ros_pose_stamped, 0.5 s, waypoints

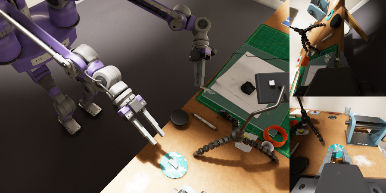R 787 -85 100, 89 -2 -46, -2 -100 0, 28. L 736 244 21, 54 -69 -48, -75 -13 -65, 11. Camera 978 -349 762, -40 43 -81, 74 67 0
right_pose: {position: {x: 0.7866, y: -0.0850, z: 0.0996}, orientation: {x: 0.855, y: -0.008, z: 0.518, w: 0.006}}
right_gripper: {position: 0.0278}
left_pose: {position: {x: 0.7364, y: 0.2436, z: 0.0215}, orientation: {x: 0.552, y: -0.661, z: 0.508, w: 0.016}}
left_gripper: {position: 0.0115}

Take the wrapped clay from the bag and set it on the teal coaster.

right_pose: {position: {x: 0.7864, y: -0.0849, z: 0.0997}, orientation: {x: 0.856, y: -0.008, z: 0.518, w: 0.006}}
left_pose: {position: {x: 0.6881, y: 0.2989, z: 0.0679}, orientation: {x: 0.552, y: -0.661, z: 0.508, w: 0.016}}
